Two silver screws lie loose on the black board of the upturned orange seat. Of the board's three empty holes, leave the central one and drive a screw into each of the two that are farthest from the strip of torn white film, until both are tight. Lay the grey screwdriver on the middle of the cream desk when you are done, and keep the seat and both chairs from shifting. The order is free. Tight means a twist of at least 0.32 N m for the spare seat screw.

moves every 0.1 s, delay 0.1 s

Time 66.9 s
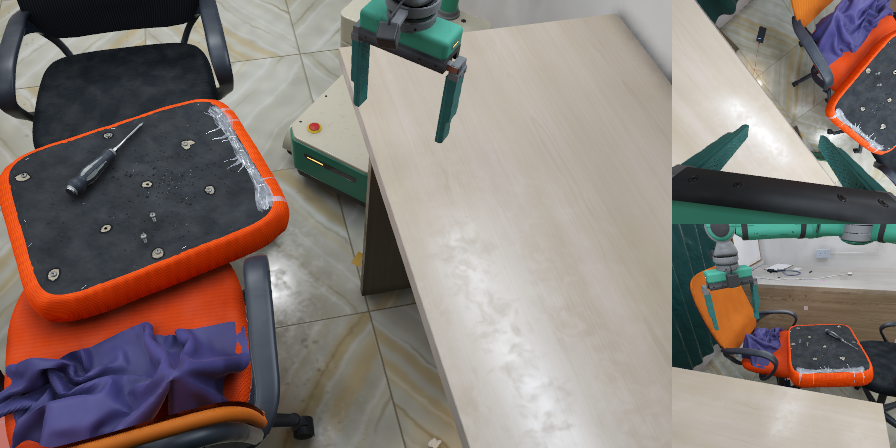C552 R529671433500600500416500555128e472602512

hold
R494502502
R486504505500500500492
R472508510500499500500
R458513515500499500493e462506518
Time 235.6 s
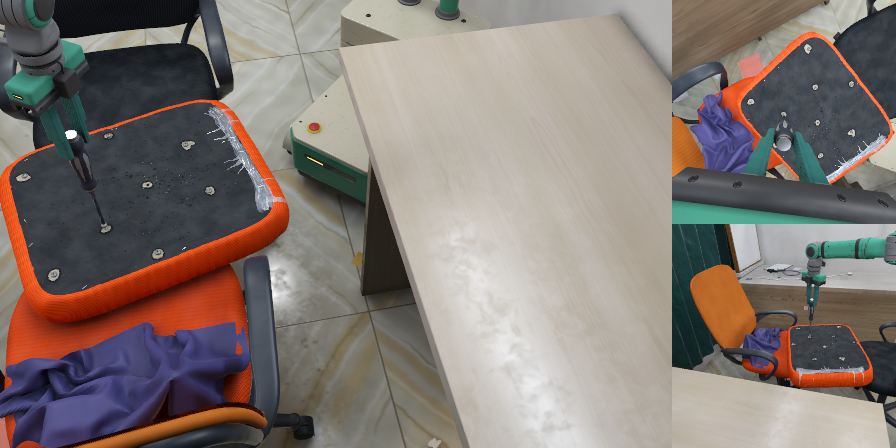C552 R393706450498600497557504582035e429624543

R500502501499559498500e501502500
R500502500499540499500e501501499
R501502500500517499500
hold
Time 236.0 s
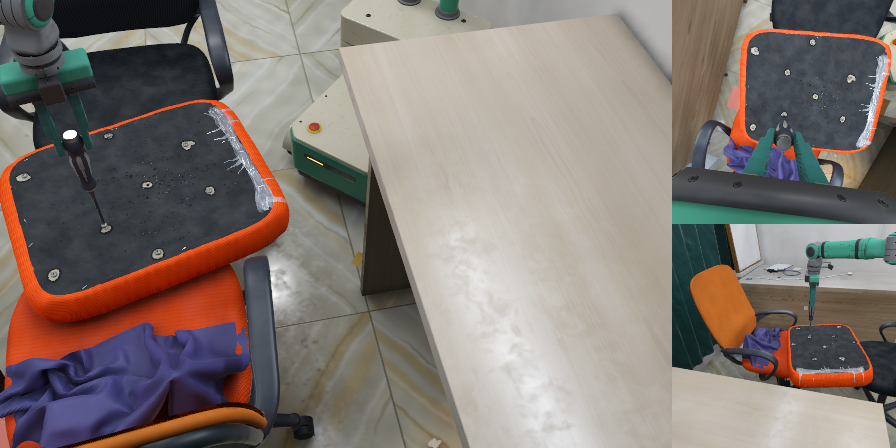C552 R393706450498600497592503538035e429624543

hold
R500498501500475500500
R500495501501451501500
R500495501501442502500e499496501
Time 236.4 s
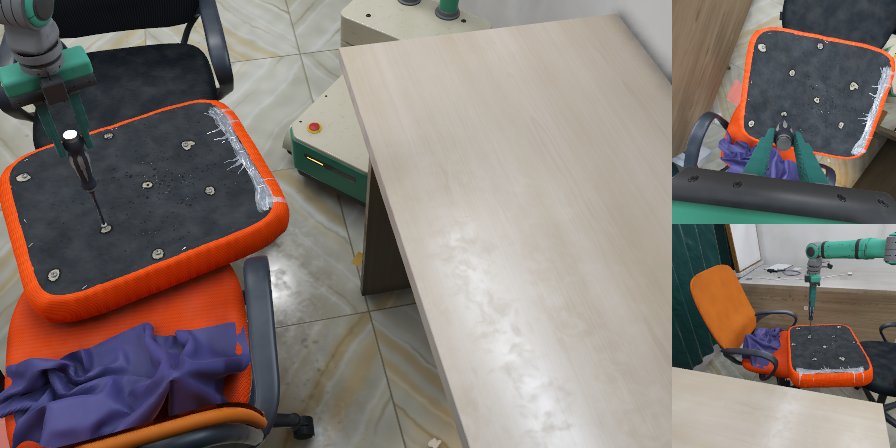C552 R393705450498600497574504567035e428624543

R501498500502441502500e500496499
R500499501502441502500e500498499
R500499501502441501500e500499500
R499499501501441501500e499499500
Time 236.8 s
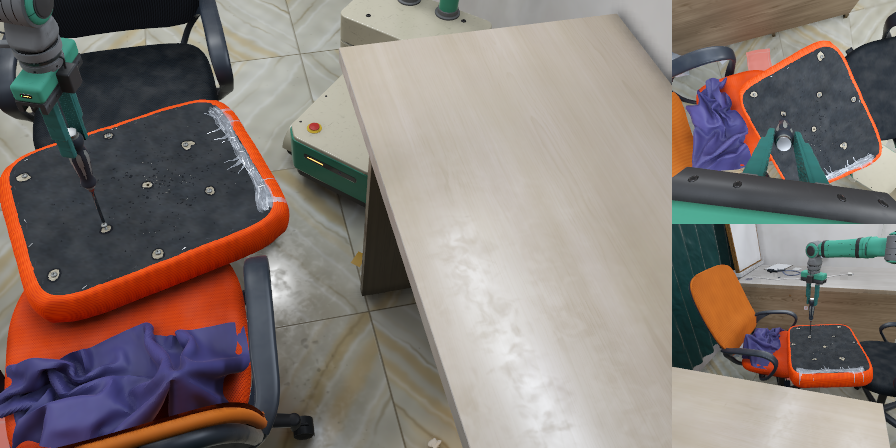C552 R394705451498600497505503600035e428623543

R500499500501441502500e499499500
R500499500501441502500e500499500
R500499500501441502500e500499499
R499500500501442502500e500499499
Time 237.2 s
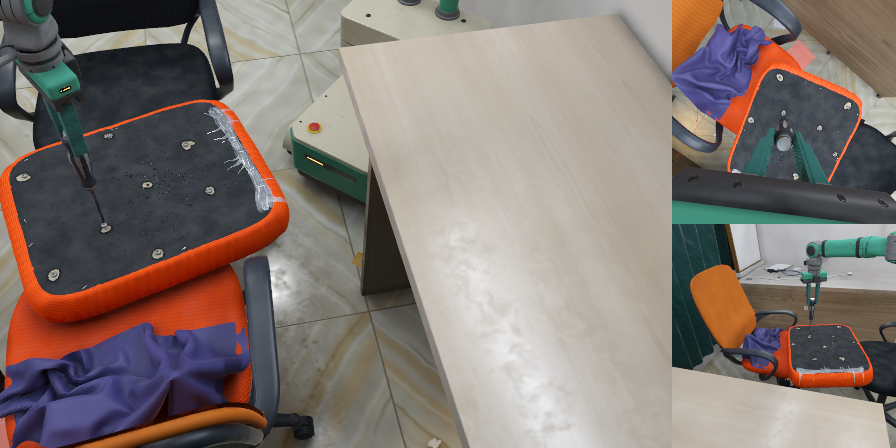C552 R393704451498600497426501567035e428623543

R500500500501443502500e500499499
R500499500501443502500e500499499
R500499500501443502500e500499499
R499499500501444502500e501499499
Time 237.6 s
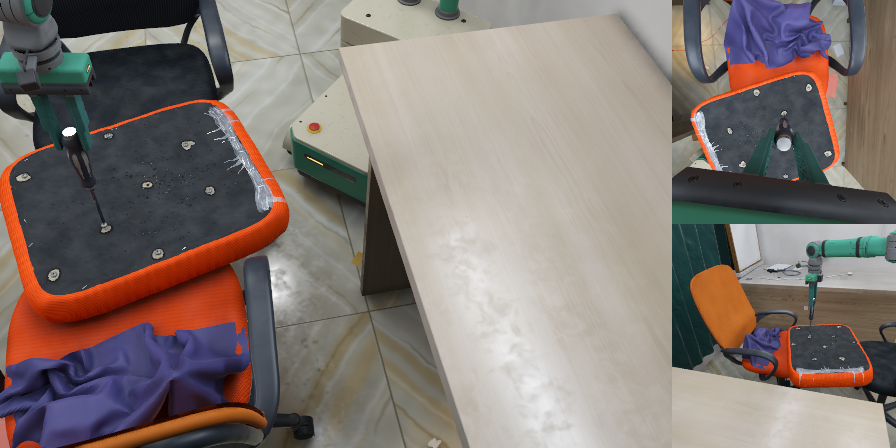C552 R393704451498600497401498487035e428623543

R499499500501444502500e501499499
R500499500501444502500e500499499
R500500499501444502500
R500500499501443502500
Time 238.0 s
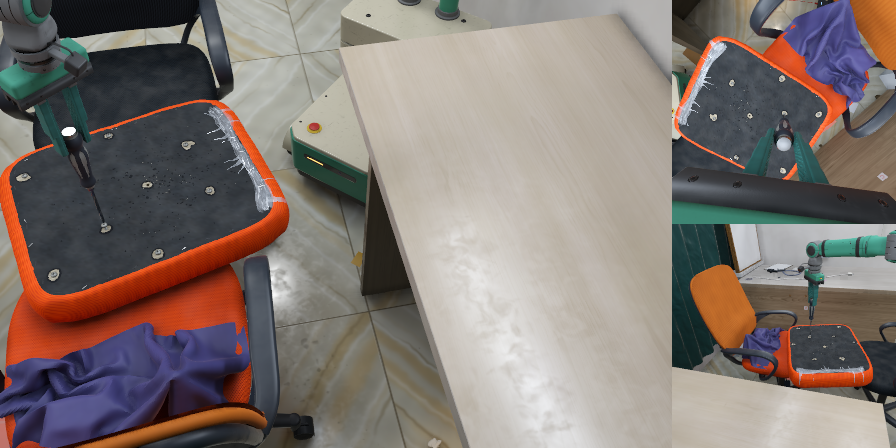C552 R393704451498600497444497417035e428622543

R500500500501443502500e500499500
R500499500501444502500e500497500
R500499500501444501500e500498499
R500501499501454501500
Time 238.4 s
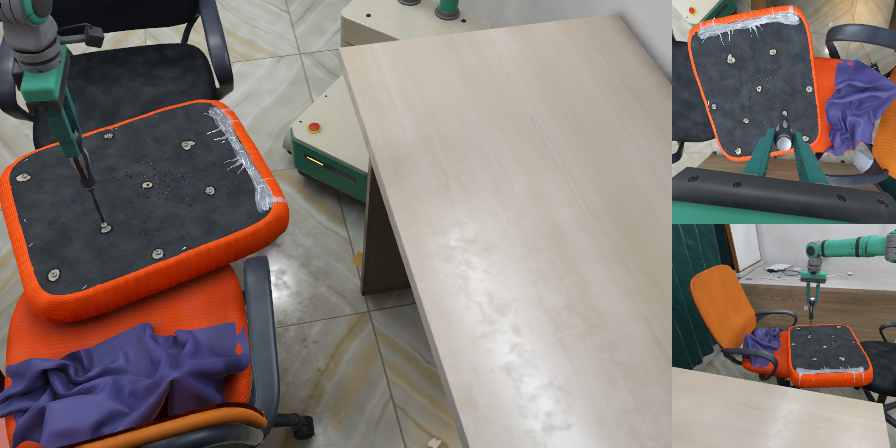C552 R393704451498600497525498403035e428622543

R500504499500476501500
R500506500500504500500
R500503501499533499500
R500502501499550499500
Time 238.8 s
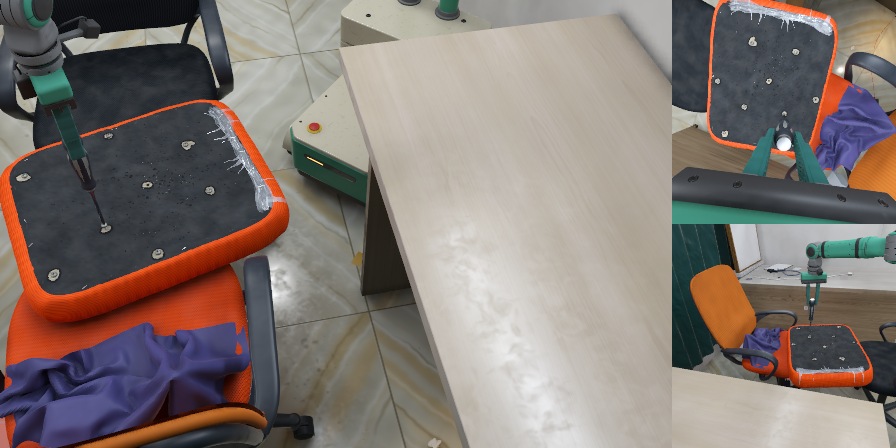C552 R393706450498600497543498410035e429623542

R500502501499556498500e501500499
R500502500499557498500e501498498
R500502501499557498500e501500499
R500502501499557498500e501501500
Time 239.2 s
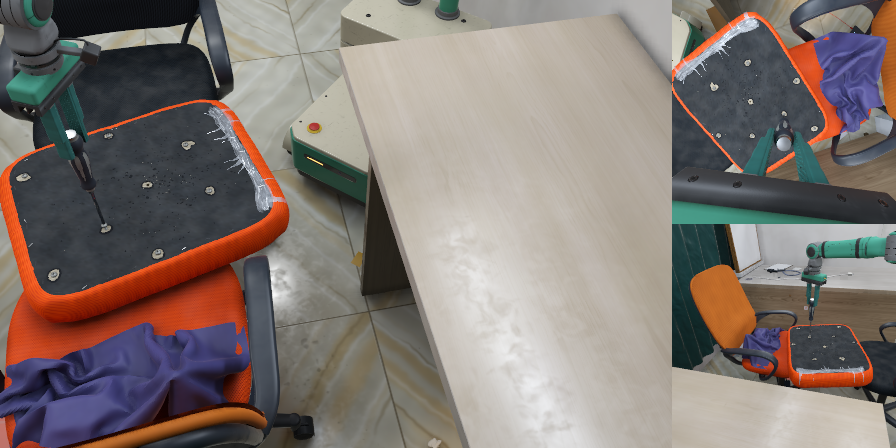C552 R393706451498600497463496407035e428623543

R500502501499557498500e500502500
R501502500499557498500e501502499
R501502500499558498500e501501499
R501502501499558498500e501501499
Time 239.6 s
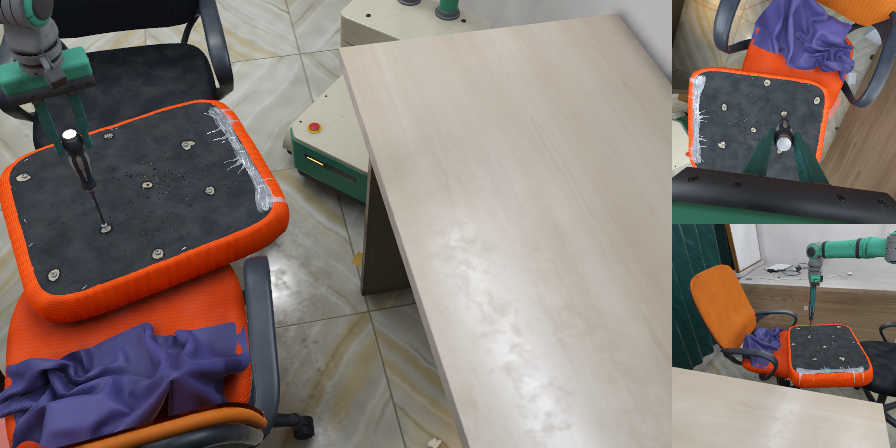C552 R393706451498600497406497467035e428623543

R501502501499557498500e501502499
R501502501499557498500e501502499
R501502500499558498500e502502498
R501502500499559498500e502502498
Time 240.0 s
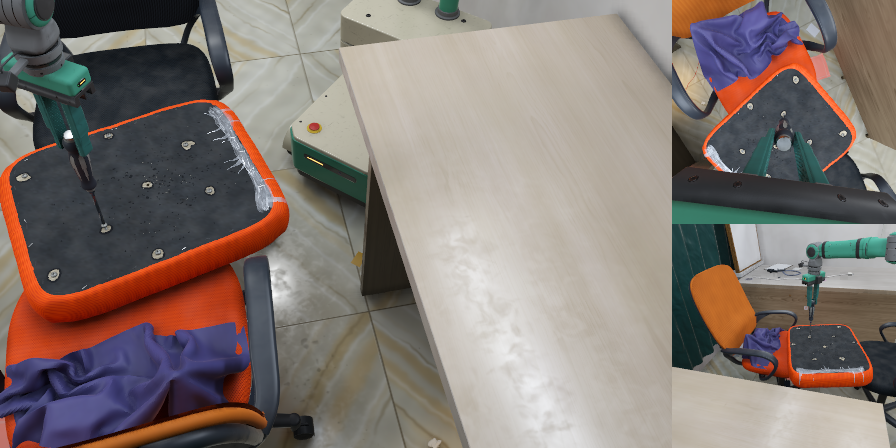C552 R393706451498600497413500549035e428623543

R501502500499560498500e502502498
R500502501499560498500e501502499
R500502501499560498500e501502499
R500502500499560498500e501501499
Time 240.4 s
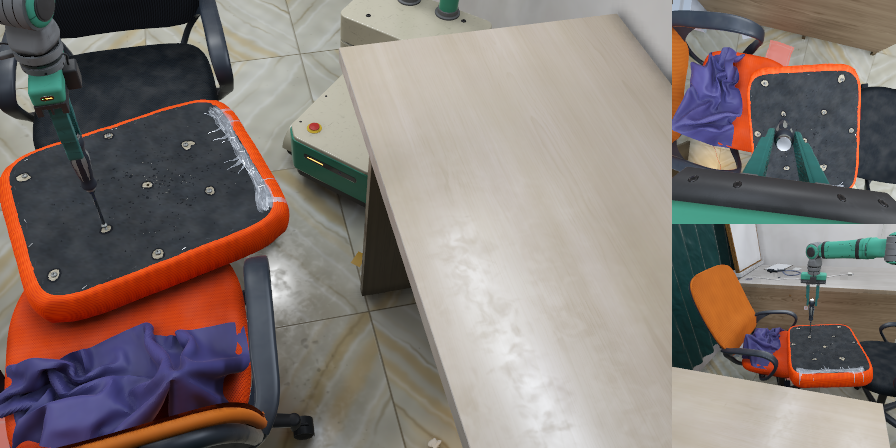C552 R393706450498600497483503599035e428624543

R500502500499560498500e502501498
R501502500499560498500e501502499
R501502501499560498500e500502500
R500502501499558498500e501502500
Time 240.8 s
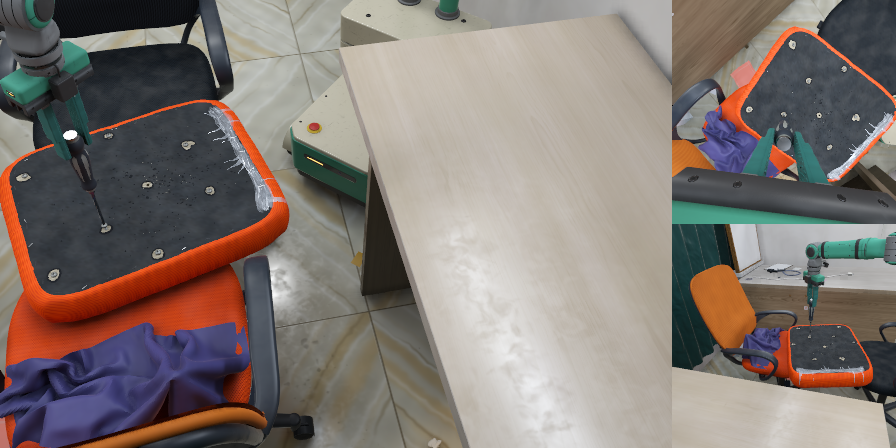C552 R393706450498600497566504575035e429624543

R500502501499540498500
R500502500500517499500
hold
hold
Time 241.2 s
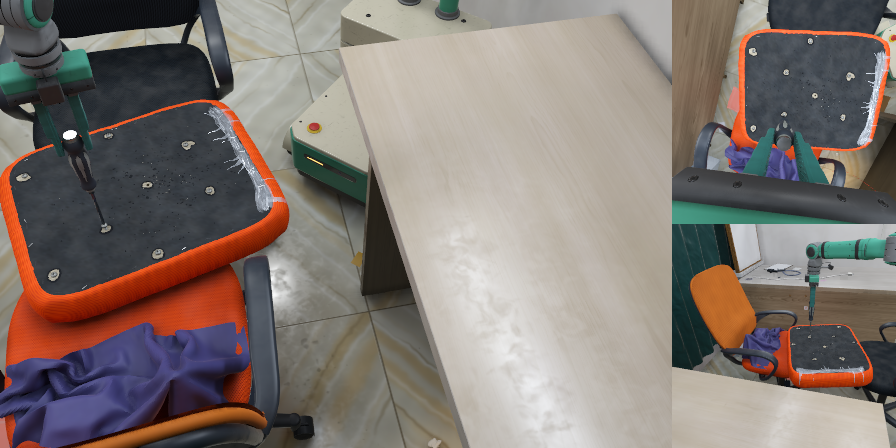C552 R393706450498600497593503537035e429624542

R501498501500476501500
R501495501501451501500
R500495501502441501500e500495500
R501498500502441502500e500495499
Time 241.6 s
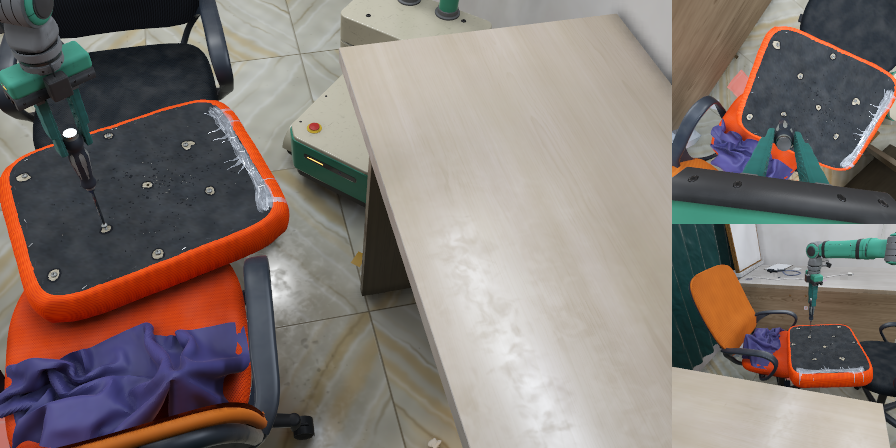C552 R393705450498600497566503575035e428624543

R500499500501441502500e499498500
R500499501501441501500e500499500
R499499501502441501500e500499500
R499499500501441502500e500499500
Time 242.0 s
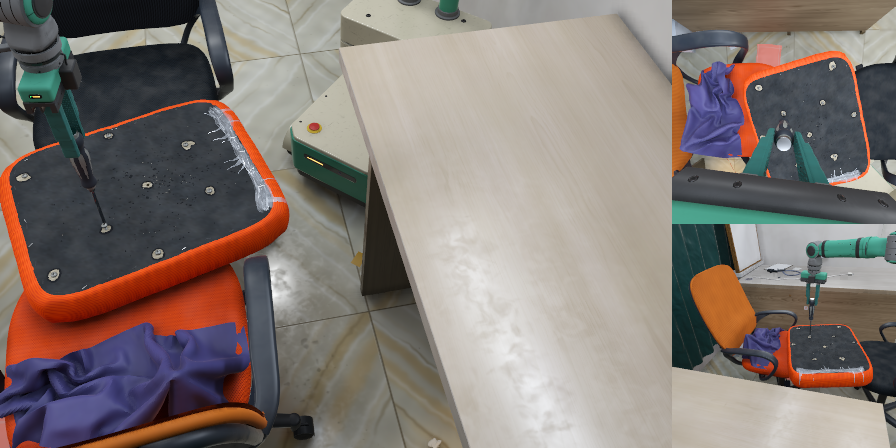C552 R393705451498600497483503599035e428623543

R500499500501441502500e500499500
R500499500501441502500e500499500
R500500500501442502500e500499500
R500500500501443502500e500499500
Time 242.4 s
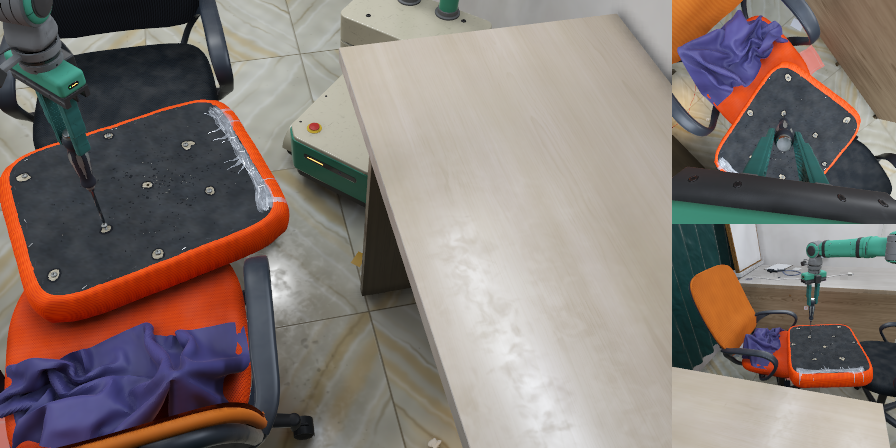C552 R393705451498600497408499540035e428623543

R500499500501443502500e500499499
R499499500501444502500e501499499
R499499500501444502500e501499499
R500499500501444502500e500499499
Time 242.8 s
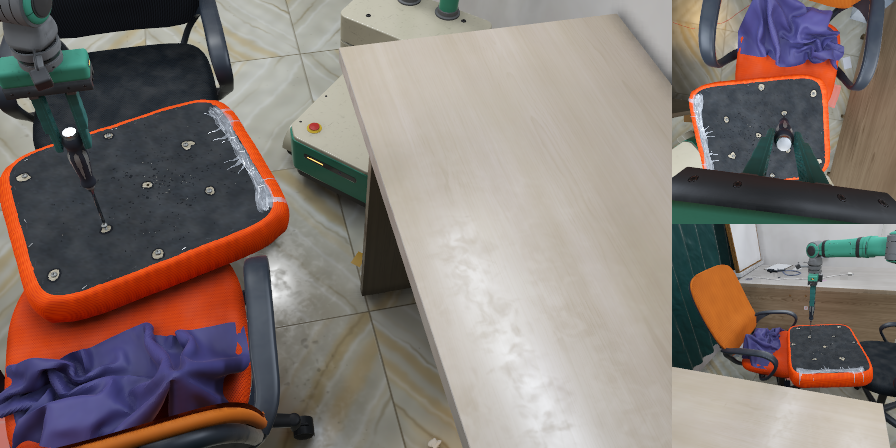C552 R393705451498600497406497467035e428623543

R500499500501443502500e500499500
R500500499501443502500e500500499
R500500499501444502500e501500499
R500499499501444502500e500499500
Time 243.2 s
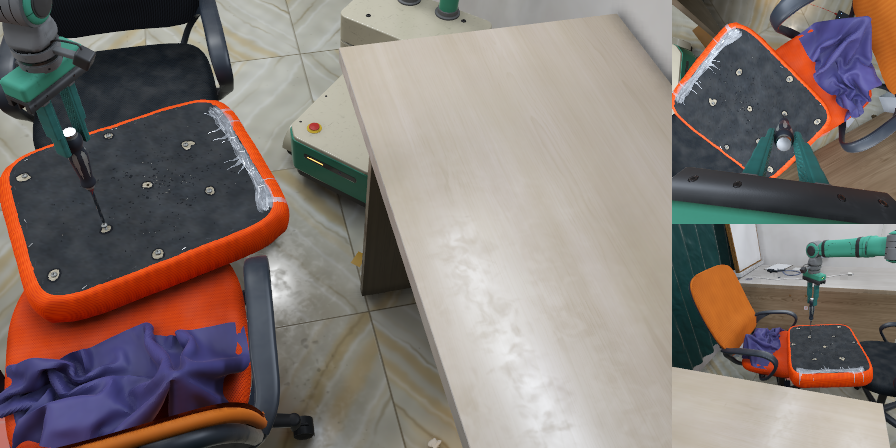C552 R393705451498600497473497404035e428622543

R499499500501444502500e500499500
R500499500501444501500
R500501500501454501500
R500505500500476501500
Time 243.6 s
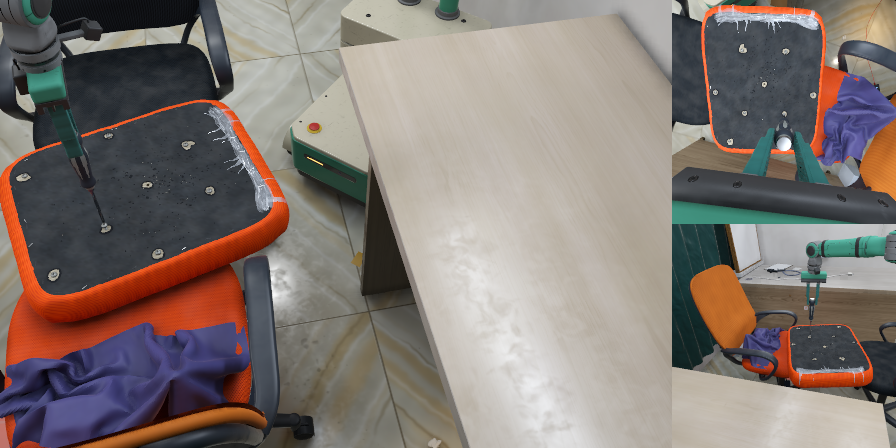C552 R393705450498600497543498410035e428622543

R500506500500504500500
R500503500499532499500e501500499
R500502500499550499500e500499499
R500502501499556498500
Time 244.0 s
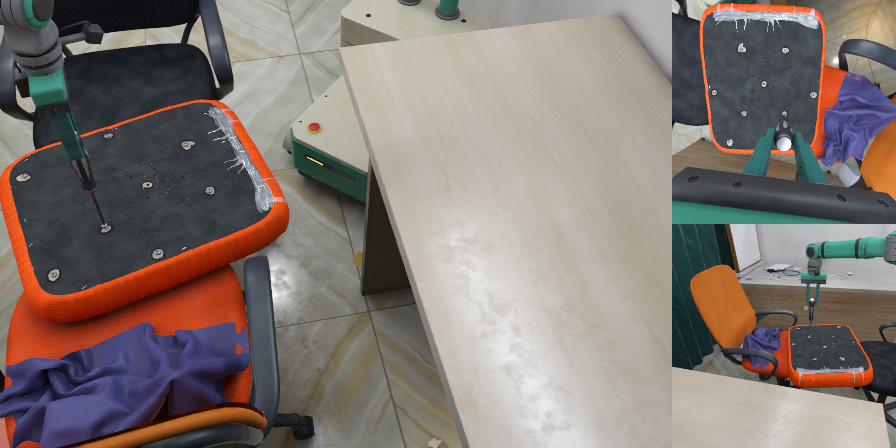C552 R393706450498600497525498403035e429623542

R500502501499557498500
R500502501499557498500e500500500
R500502501499557498500e500499500
R500502500499557499500
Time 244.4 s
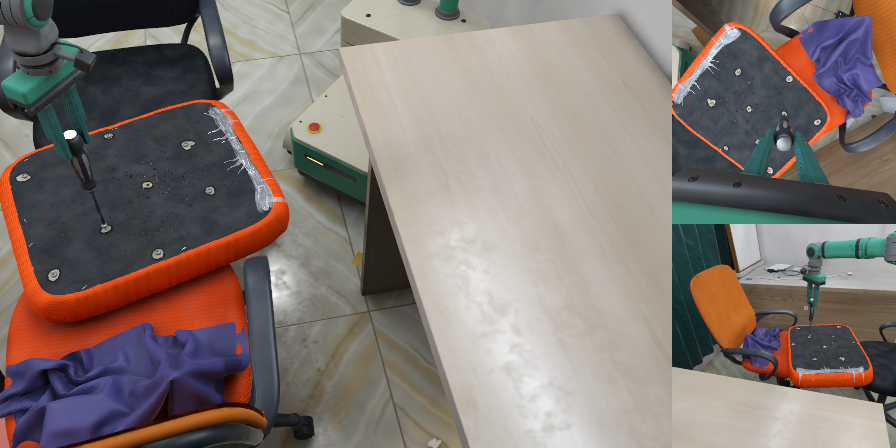C552 R393706451498600497435496424035e428623543

R501502500499557499500
R501502500499557498500e501500499
R500502501499557498500e500499500
R500502501499557498500e500501500
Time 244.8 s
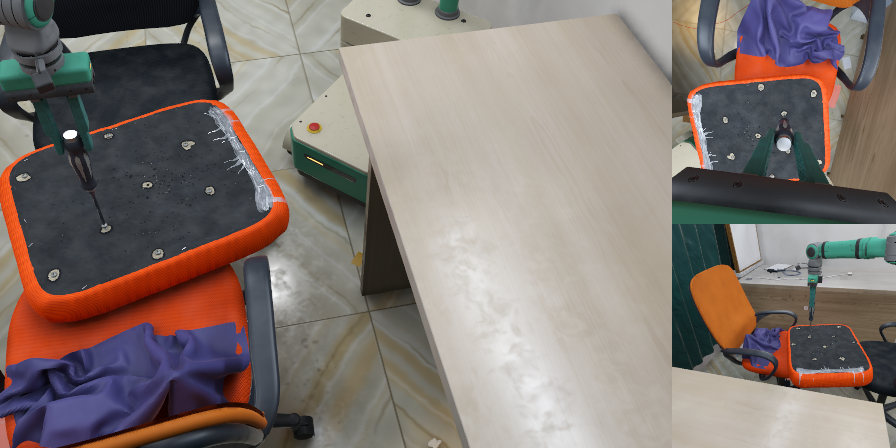C552 R393706451498600497401498488035e428624543

R501502500499557498500e501502499
R501502500499558498500e501501499
R501502500499559498500e501501499
R500502500499559498500e501502499
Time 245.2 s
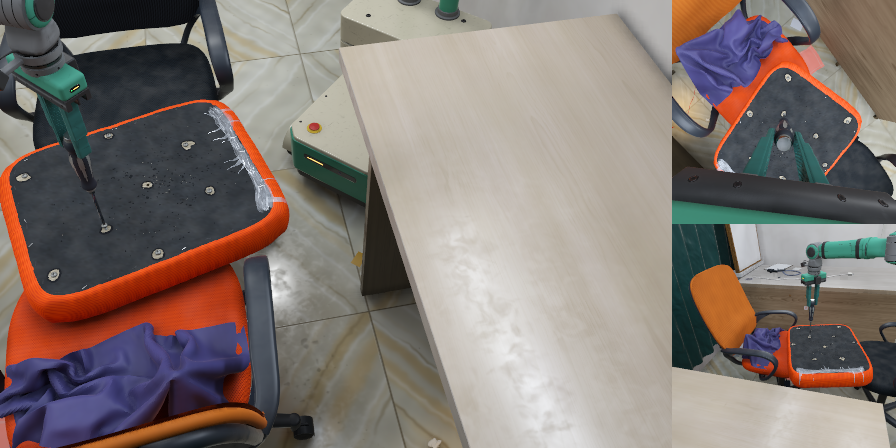C552 R393706451498600497434501575035e428624543

R500502500499559498500e501502499
R501502500499560498500e501502499
R501502500499560498500e501502499
R500502500499560498500e502502499
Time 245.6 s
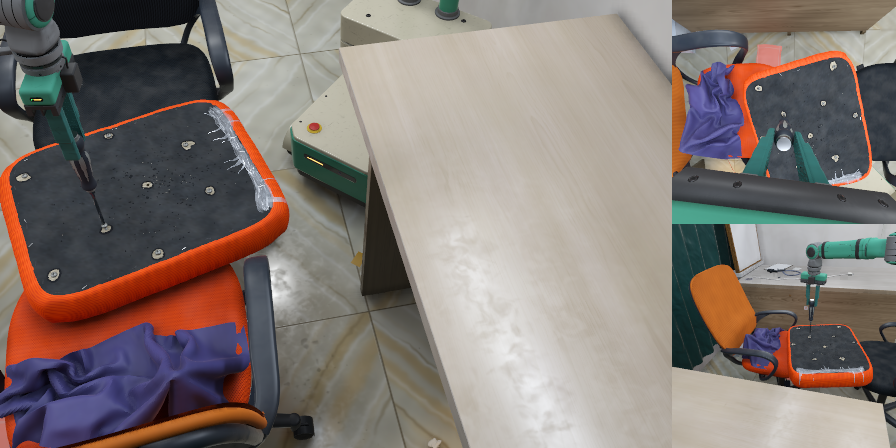C552 R393706450498600497506503600035e428624543

R500502500499560498500e502502498
R500502501499560498500e501502499
R500502501499558498500e501502499
R500502501499539498500
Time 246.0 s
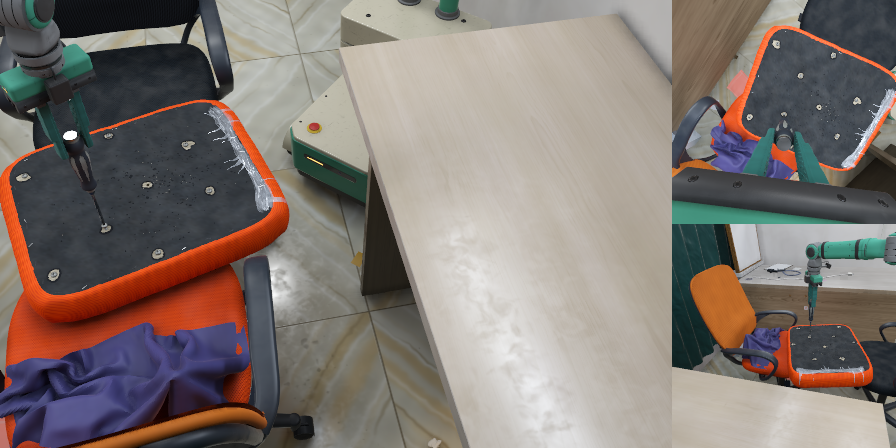C552 R393706450498600497581504558035e429624543

R501502500500516499500
hold
hold
R501498501501475500500
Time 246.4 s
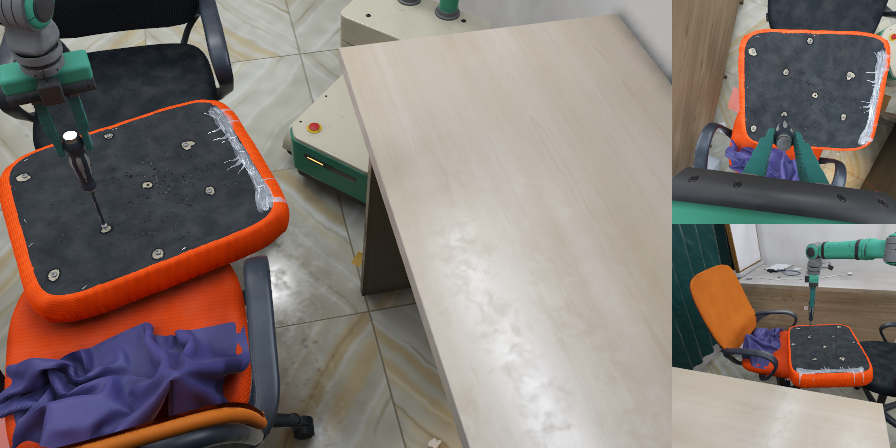C552 R393706450498600497593503537035e429625543

R501495501501450501500
R501495501501442502500e499495501
R500498501502441502500e500495499
R500499500502441502500e501498499
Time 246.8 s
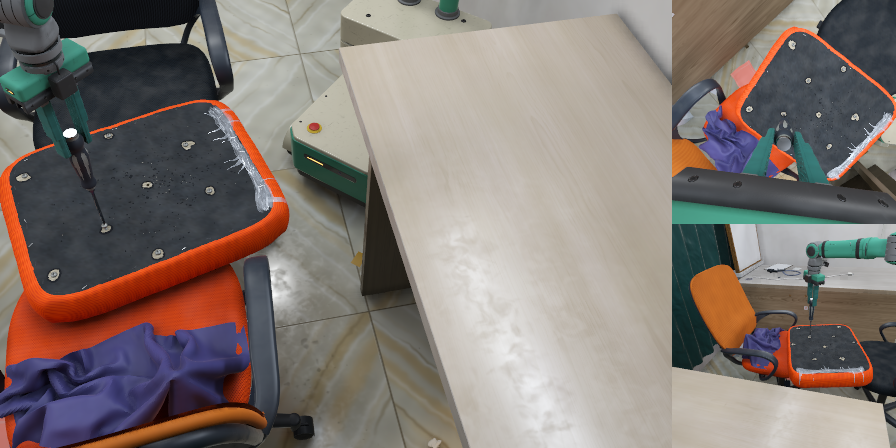C552 R394705451498600497538503593035e428623543

R500499500501441501500e500499500
R500499500501441501500e500499500
R499499501501441502500e500499500
R500499500502441502500e500499500
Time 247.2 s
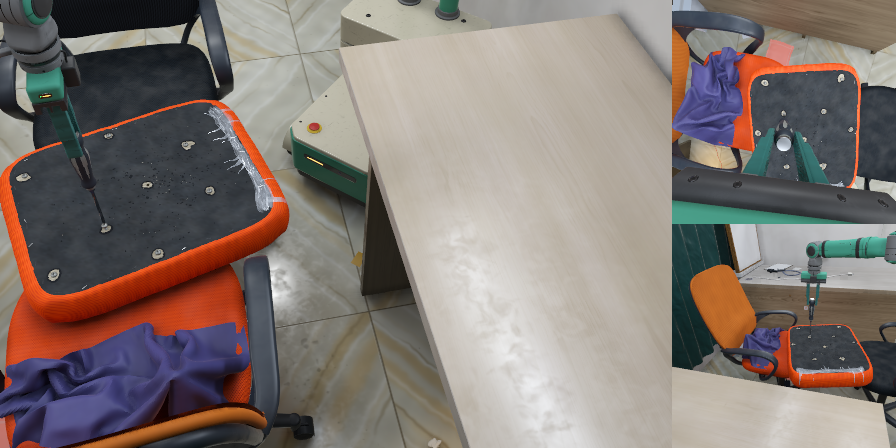C552 R393705451498600497462502592035e428623543

R500499500501441502500e500499500
R500500500501442502500e500499500
R499499501501443502500e500499500
R500499500501443502500e500499499
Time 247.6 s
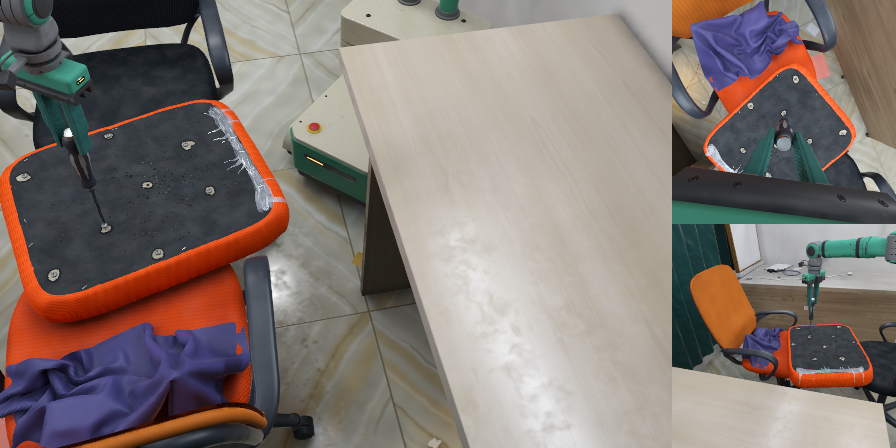C552 R393705451498600497402499519035e428623543

R499499500501444502500e500499499
R499500500501444502500e501499499
R500500499501443502500e500499499
R500499499501443502500e500499500
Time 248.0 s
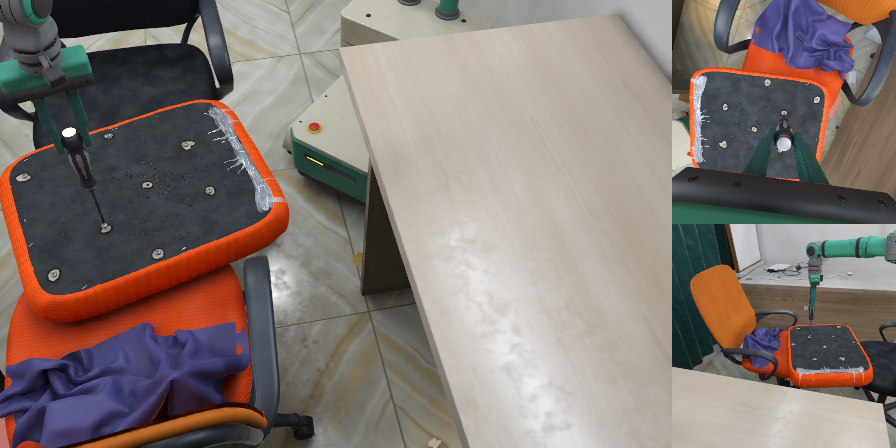C552 R393705451498600497415497448035e428623543

R500499500501444502500e500499500
R500499500501444502500
R500499499501444502500
R500500499501444501500
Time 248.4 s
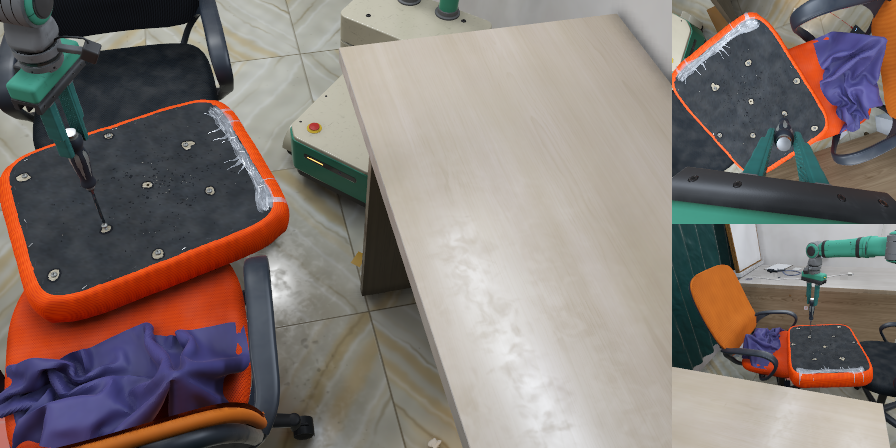C552 R393705451498600497493497400035e428623543

R500500500501443501500e501498498
R500501500501454502500e500497499
R500504500500477501500
R500506500500504500500
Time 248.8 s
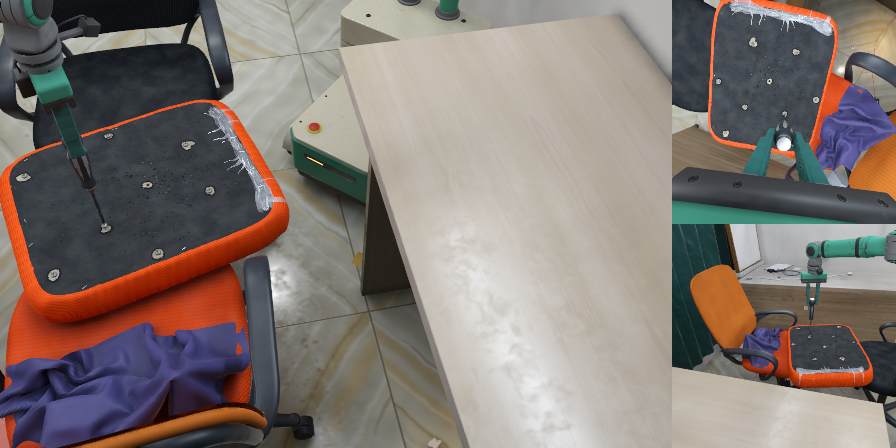C552 R393706450498600497553499415035e428623543

R499503500499532499500
R500502500499550499500
R500502501499556498500e500500500
R500502501499557498500e500499500
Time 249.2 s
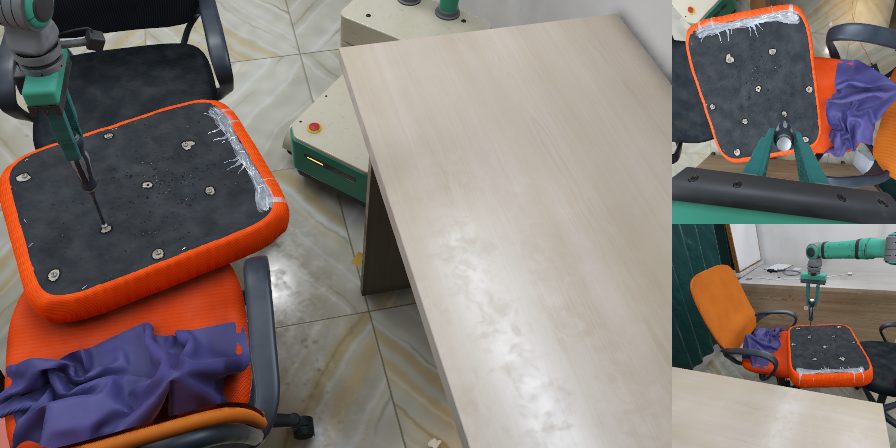C552 R393706450498600497494497400035e428623543

R500502501499557498500
R500502501499557499500
R500502501499557498500e501500499
R500502500499557498500e502499498
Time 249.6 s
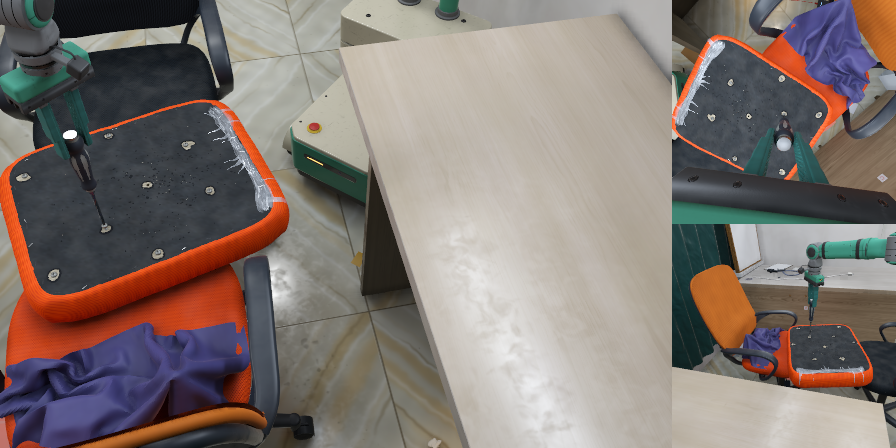C552 R393706451498600497421496439035e428624543

R501502500499557498500e502500498
R501502500499557499500e501502499
R501502501499557498500e501502500
R501502501499557498500e501502499
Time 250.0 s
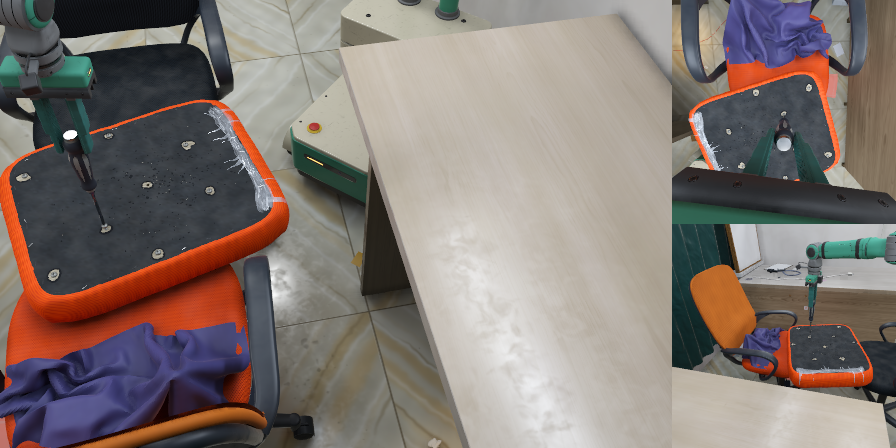C552 R393706451498600497400498508035e428624543

R501502500499558498500e501501499
R501502500499559498500e502501498
R500502500499560498500e501502499
R500502500499560498500e501502499
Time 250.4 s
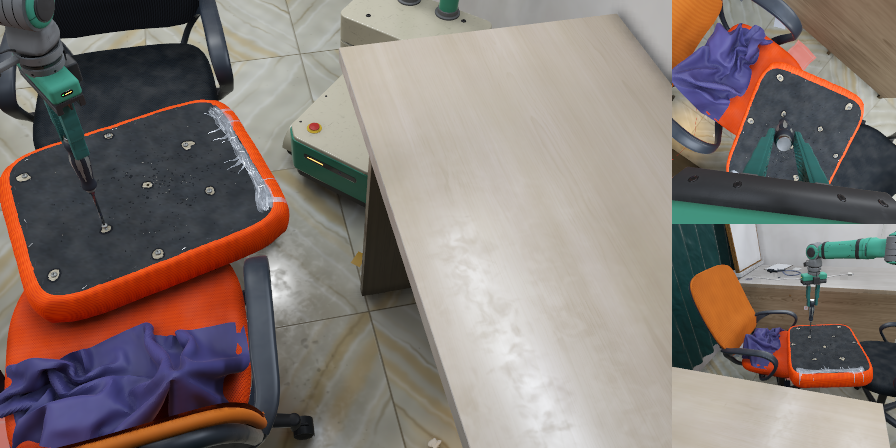C552 R393706451498600497442501582035e428624543

R500502500499560498500e501502499
R501502500499560498500e501502499
R501502500499560498500e501502499
R501502500499559498500e501502499
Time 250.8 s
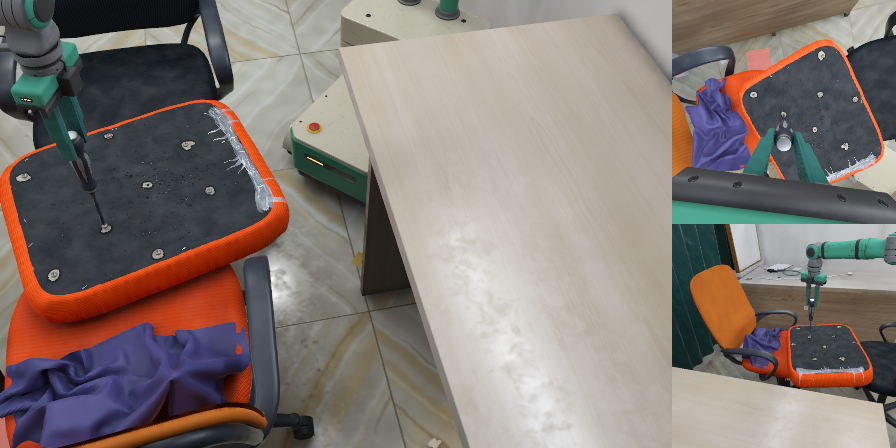C552 R393706450498600497528504596035e428624543

R500502501499559498500e501502499
R500502501499558498500e501502500
R500502501499540498500
R501502500500517499500
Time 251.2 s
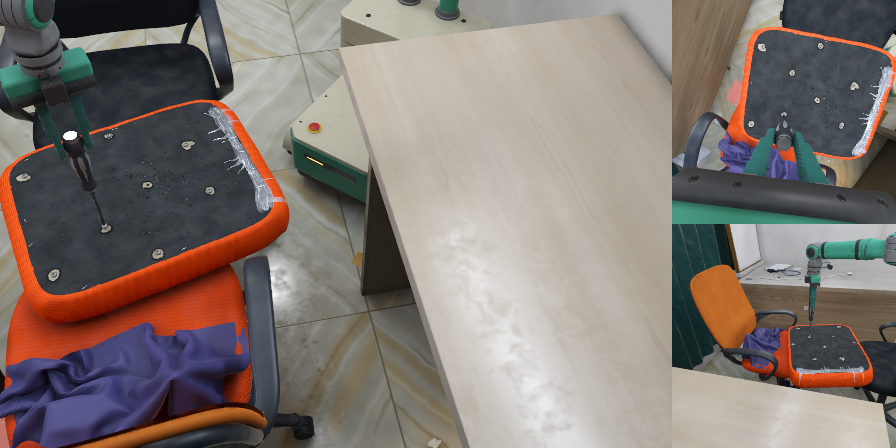C552 R393706450498600497590503543035e429624543

R501502500
hold
R500502501500498500500
R501499501501480500500
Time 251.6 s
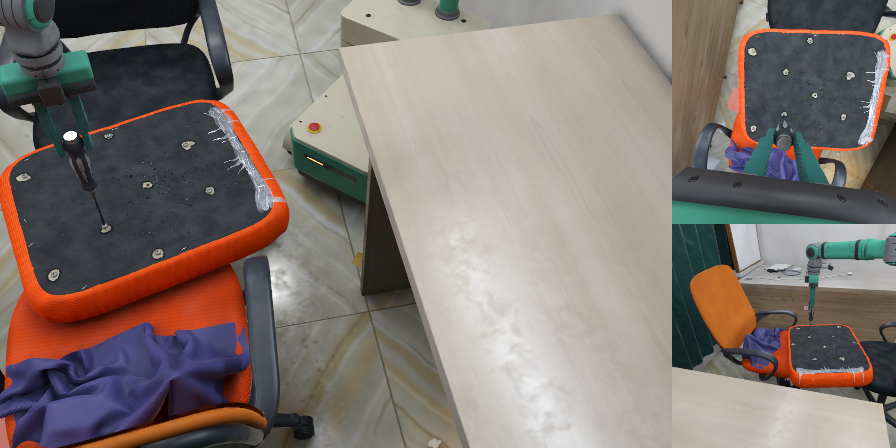C552 R393706450498600497593503537035e429625543

R501495501501457501500
R501495501501444502500e499495500
R500497501502441502500e500495499
R500499500502441501500e501498498
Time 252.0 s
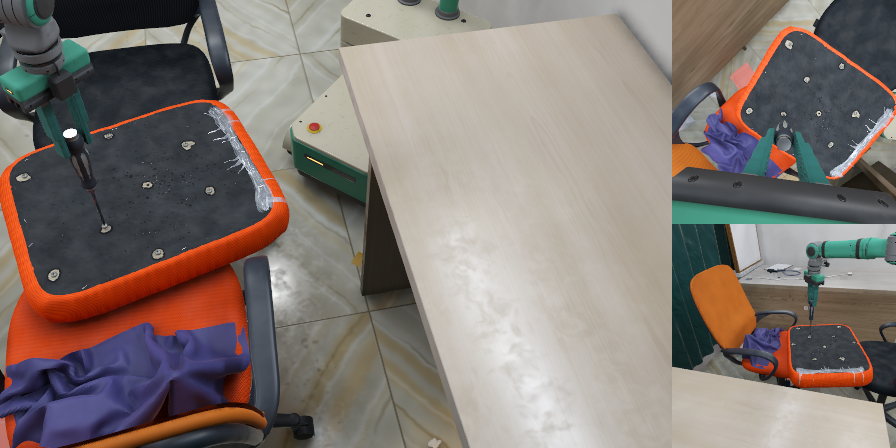C552 R394705451498600497542504591035e428624543

R500499500501441501500e500499499
R499499500501441502500e500499500
R500499501501441502500e500499500
R500500501502441502500e500499500
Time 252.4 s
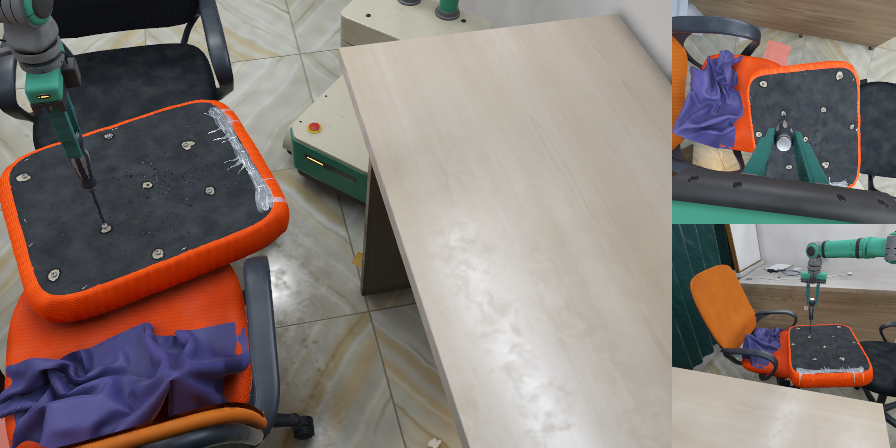C552 R393705451498600497466502594035e428623543

R499499500501441502500e500499500
R500499499501441502500e500499500
R500499500501443502500e500499500
R500499500501444502500e500499500
